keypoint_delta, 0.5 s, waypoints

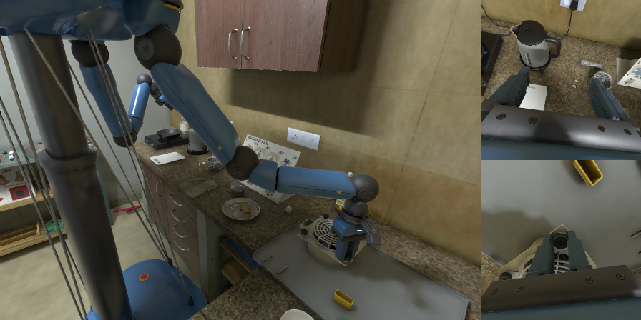R 321 503 501, 1 100 0, -97 0 -24, 25. L -370 239 1317, 53 71 47, 67 0 -75, 94. Base. Camera 1326, 1 39 92, 100 -3 0

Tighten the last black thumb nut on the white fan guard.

R500500500494500489506500511 L500499500 B500501500
